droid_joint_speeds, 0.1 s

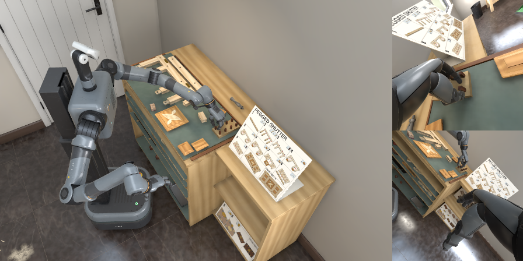R joints -21 56 46 125 97 -94 -34, 373 -449 1004, 1 -1 -100, 70 72 0, 96, tips 17 -13 122, 29 106 123, 6 107 125, -18 107 121. L joints 55 31 -48 79 53 -60 11, 696 38 889, 0 0 -100, -79 62 0, 9, tips 17 -28 124, 25 -64 125, 6 -44 75, -13 -40 67. Torso joints 627. Base. Camera 533 -1190 2294, 2 65 -76, 100 -4 0

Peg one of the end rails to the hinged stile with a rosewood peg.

[0.00, 0.00, 0.01, 0.01, 0.00, 0.00, 0.01, 0.00, 0.000, 0.000, 0.000, 0.000, 0.000, 0.000, 0.000, 0.000, 0.000, 0.000, 0.000, 0.000, -0.01, 0.01, 0.01, 0.01, 0.00, 0.00, 0.00, 0.90, 0.000, 0.000, 0.000, 0.000, 0.000, 0.000, 0.000, 0.000, 0.000, 0.000, 0.000, 0.000, 0.000, 0.000, 0.000, 0.00]
